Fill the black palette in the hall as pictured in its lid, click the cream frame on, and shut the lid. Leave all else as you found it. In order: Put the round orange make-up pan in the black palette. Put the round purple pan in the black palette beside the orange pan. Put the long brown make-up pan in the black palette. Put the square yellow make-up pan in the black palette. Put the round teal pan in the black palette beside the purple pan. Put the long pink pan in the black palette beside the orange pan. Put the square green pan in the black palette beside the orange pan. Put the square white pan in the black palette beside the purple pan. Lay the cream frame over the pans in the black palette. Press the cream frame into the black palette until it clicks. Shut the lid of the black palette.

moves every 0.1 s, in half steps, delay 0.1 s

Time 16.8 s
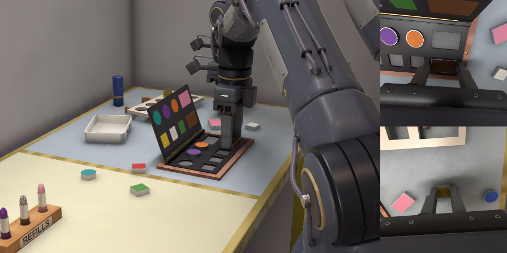C520 R522614586500600500551500586024e567517537 L522613536500600500538500592050e529527464

R504478490501500501496 L500476497
R508470471501498501500 L498470493
R511466447 L494472483500500500493
R509474420500496500500 L482474461
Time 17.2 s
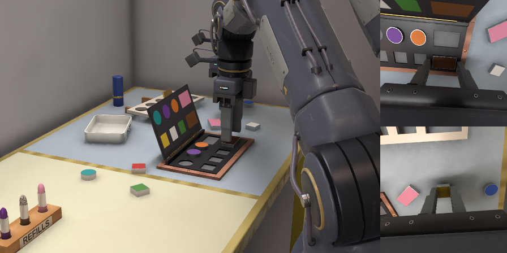C520 R523608581499600500550500587024e571511533 L522608535500600500538500592050e529524462

R504484402499496499500 L466476437
R497494393499496499500 L448484418
R488496393500496500500e513464452 L438492409
R483498393500496500500 L429498406
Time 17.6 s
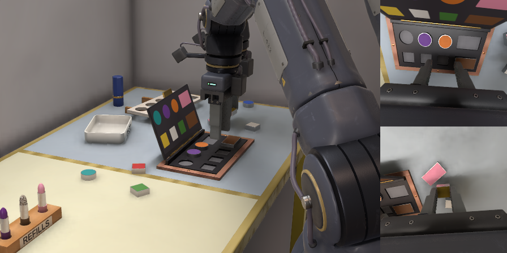C520 R522606561500600500547500588024e574503523 L512604520500600500538500592043e523513450

R478500395500494500500 L429500409
R477502396 L425500413500500500500e457470432
R475502395500496500500 L421500418
R475500395500496500500 L416502423
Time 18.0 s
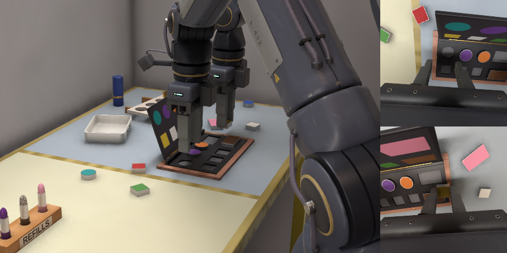C520 R518606539500600501544500590024e574499516 L496604502500600500538500592043e514507437

R476500397497494500500 L413502429
R474502396 L402502441
R476506397500496500500 L395504457
R479510403500496500500 L390508482
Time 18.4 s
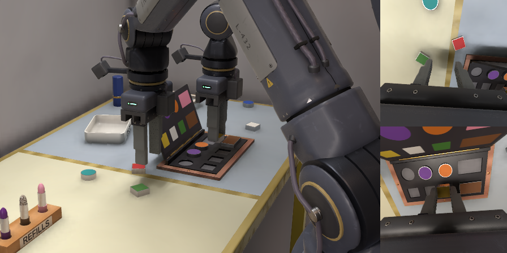C520 R512606518500600500542500591024e571498509 L476604491500600500538500592043e506508430

R483514416500494500500 L393512503
R488518442 L407518520
R496518466500496500500 L430522525
R501516484 L457522520
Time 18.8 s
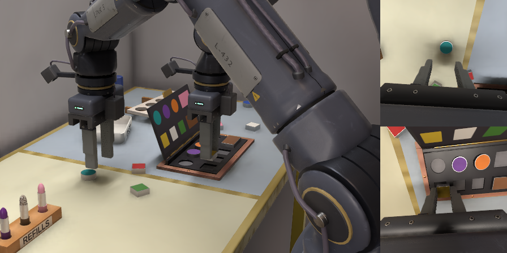C520 R510609505500600500539500592024e566498504 L457607493500600500538500592043e497518434

R501512496 L481520512
hold
hold
hold
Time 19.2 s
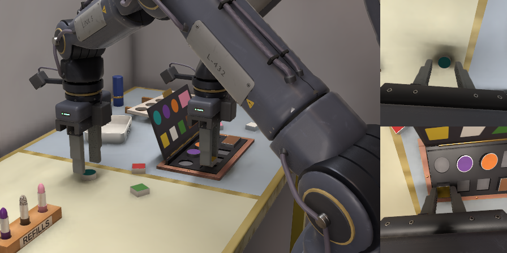C520 R510610505500600500538500592024e565498504 L454609495500600500538500592043e495521436

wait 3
L503502500
R501504501 L501502501
hold
hold
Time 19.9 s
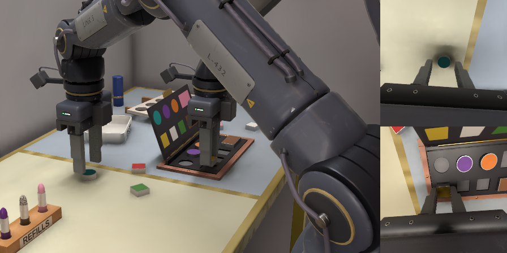C520 R510610505500600500538500592024e565499505 L454609495500600500538500592043e495521436

hold
R500504497 L501508499
R500508497 L501516499500500500493
R500510497 L503522497
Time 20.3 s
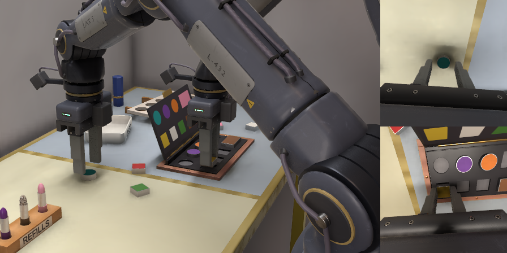C520 R510611505500600500538500592024e565499504 L454610495500600500538500592043e495521437

R501512499 L503520497
R501510499 L501514499
R500508500 L501508499
R501506499
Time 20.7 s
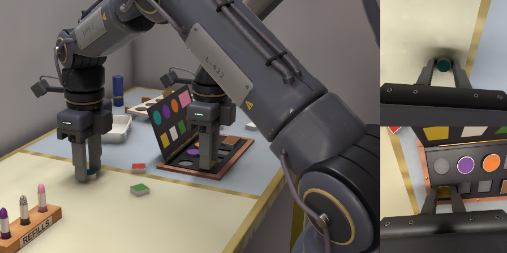C520 R509613505500600500538500592024e563499504 L454614495500600500538500592036e495522437

L501502499
hold
R501502499500502500510 L501502499500502500487
R501502499500502500503
hold
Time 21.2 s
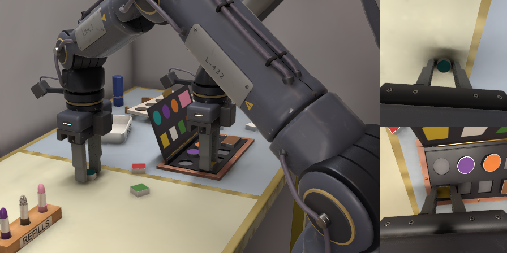C520 R509613505500600500539500592024e563499504 L454614495500600500539500592036e494522437

hold
hold
hold
L503500500
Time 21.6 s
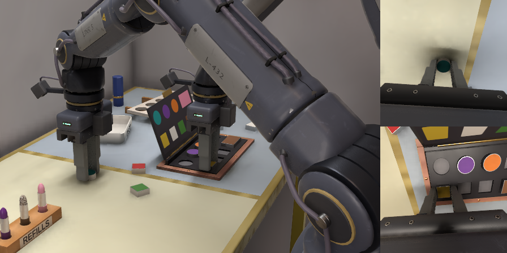C520 R509613505500600500539500592027e563499504 L454614495500600500539500592026e494522437

R500490500 L503490500
R501478501 L506480500
R503470503 L518468501
R503472508499498501537 L537462505
R504474534500492500500 L562466504
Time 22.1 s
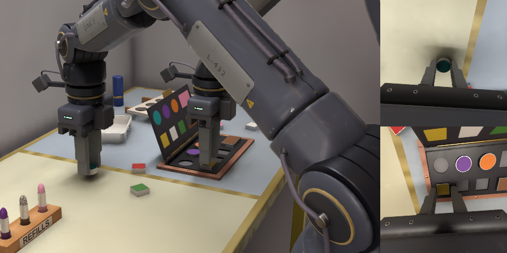C520 R510608506500600500539500592027e567498505 L457609495500600500539500592026e497519436

R508478562500484500500 L584478502
R508486587500478500500 L598488498
R509494602500476500500 L598492498
R512500610500474500500 L599494503
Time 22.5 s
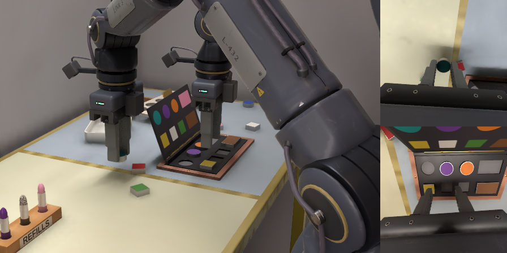C520 R511604519500600499528501596057e571499512 L474604496500600500539500592026e506510434

R512500607501472501500 L597496511
R512502610501472501500 L593500530
R510502606503474500500 L578506546
R510506609501474499500 L554518556
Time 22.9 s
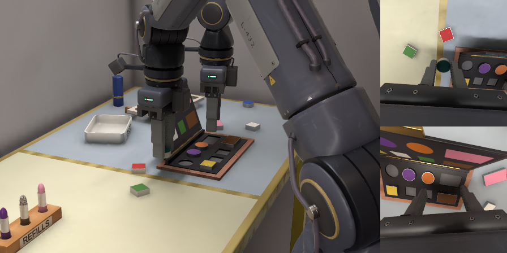C520 R513604542499600499509501600064e573502520 L493604500500600500539500592026e514507437

R510508603500474500500 L531526554
R510516589500476500500 L515530536
R508524568501478501500 L505526515
R504526537503484500500 L500518503
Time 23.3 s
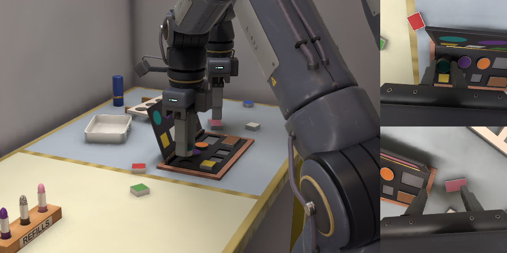C520 R515606562500600499491501600064e571508529 L499609510500600499539500592026e515512445

R500522511503492500500 L499510499
hold
hold
hold
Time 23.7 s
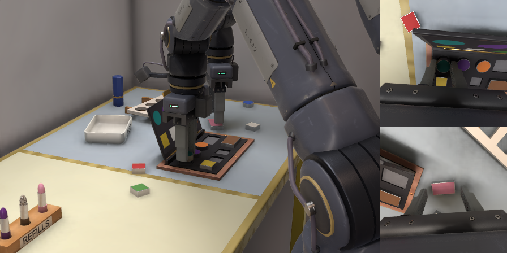C520 R515610566500600500486500599064e570510530 L499610510500600500539500592026e515513445

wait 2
L500502497
hold
R501500496
hold
R500500497
hold
R500506497 L500502497
R500512497 L500506497
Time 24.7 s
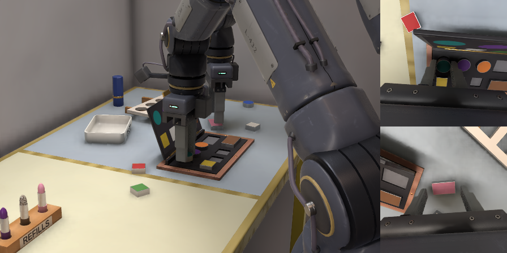C520 R515609565500600500486500599064e570510530 L499611510500600500539500592026e515513445

R500518497500500500493 L500510497
R501520499 L500512497
R501516499 L501512496
R501510499 L503510497
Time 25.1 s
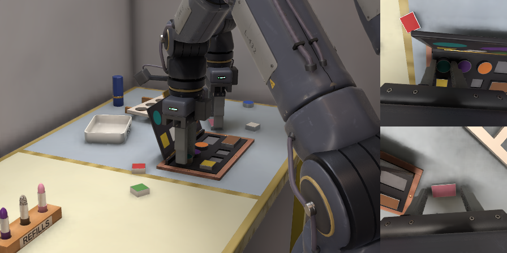C520 R515613565500600500486500599064e569511531 L498612510500600500539500592026e515514446

R500506497 L501508499
hold
hold
R501500499 L500502497
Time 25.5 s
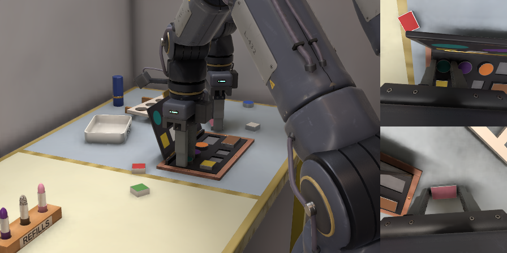C520 R515614565500600500486500599057e569511531 L499613510500600500539500592026e515514446

R501500499500500500487 L500502497501500501510
L500502497501500501503
L500502497500500500500
hold
hold
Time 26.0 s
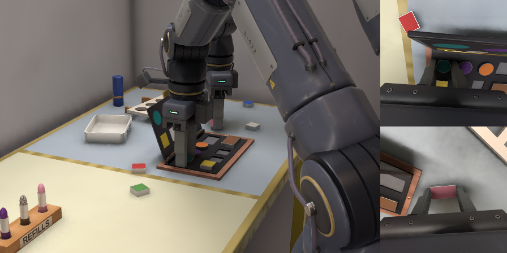C520 R515614565500600500486500599048e569511531 L498613510500600500539500592029e515514446

hold
R500496497500500500496 L501494499
R500486497 L501482499
R500474492500506500500 L500472497
R499464483500514500500 L500470494
